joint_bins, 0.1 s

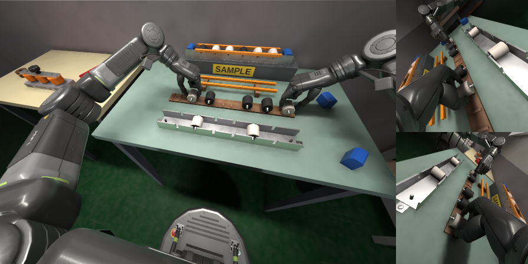R joints 89 41 -61 69 112 -86 -62, 580 -206 36, 0 10 -100, 0 100 10, 19, tips 15 22 124, 15 69 125, 6 44 68, -10 40 60, -21 40 54. L joints 90 39 -65 73 112 -81 -57, 579 157 36, 1 -9 -100, -1 100 -9, 18, tips 15 -23 124, 15 -70 125, 7 -43 69, -10 -40 61, -21 -40 55. Torso joints 170. Base. Camera 163 19 388, 55 17 -82, 23 -97 -4

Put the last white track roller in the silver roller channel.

134 130 124 131 132 128 132 11 128 128 128 128 128 128 128 128 127 128 128 127 128 128 127 131 129 129 132 129 126 134 10 128 128 128 128 128 128 128 128 126 128 128 128 128 128 128 128 128 128 128
